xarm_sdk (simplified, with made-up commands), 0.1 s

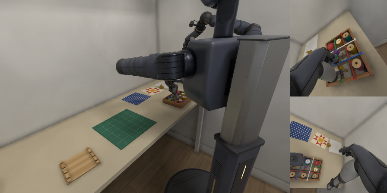R 478 -149 401, 0 0 -100, 98 19 0, 96, tips 15 -12 123, 21 106 124, 4 106 125, -13 107 122, -28 104 102. L 450 -20 65, -1 1 -100, -64 76 1, 3, tips 15 -35 124, 15 -61 125, 7 -45 63, -10 -43 56, -22 -42 51. Base. Camera -426 489 542, 87 -27 -42, -32 -95 -6
right.set_servo_cartesian([477.8, -149.4, 401.3, -180.0, 0.2, 101.0])
right.set_gripper_position(850)
right.move_thumb(15.0, -12.1, 123.1)
right.move_index(21.1, 105.7, 124.2)
right.move_middle(4.0, 106.3, 125.3)
right.move_ring(-12.5, 106.7, 121.6)
right.move_little(-28.1, 104.4, 102.2)
left.set_servo_cartesian([450.4, -20.0, 65.5, 179.3, -0.2, -139.8])
left.set_gripper_position(29)
left.move_thumb(15.2, -34.7, 124.1)
left.move_index(15.5, -61.1, 125.2)
left.move_middle(6.8, -44.9, 63.0)
left.move_ring(-10.4, -42.6, 55.8)
left.move_little(-22.0, -41.9, 50.9)
base.move(0.0, 0.0, 0.0)

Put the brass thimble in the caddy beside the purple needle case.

right.move_thumb(14.9, -12.0, 123.1)
left.set_servo_cartesian([450.5, -19.9, 59.5, 179.3, -0.2, -139.9])
left.set_gripper_position(2)
left.move_thumb(15.4, -42.0, 121.9)
left.move_index(16.4, -54.2, 122.7)
left.move_middle(6.8, -44.9, 62.9)
left.move_ring(-10.6, -42.8, 55.4)
left.move_little(-21.4, -41.3, 51.0)
base.move(-0.1, 0.0, 0.0)
